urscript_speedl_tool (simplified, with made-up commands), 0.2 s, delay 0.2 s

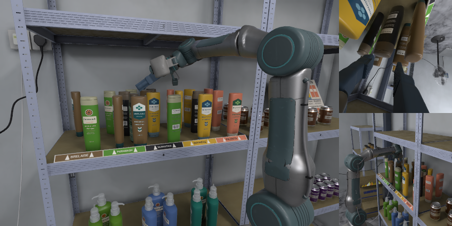R -122 66 779, -82 57 1, -1 0 -100, 52. Base. Camera 1333, 0 22 98, 100 -1 0

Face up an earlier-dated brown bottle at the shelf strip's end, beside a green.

speedl(in_tool([-0.020, 0.063, 0.030, 0.59, 0.00, 0.38]), a=5)
rq_move(107)
set_base([0.000, 0.000, 0.00])
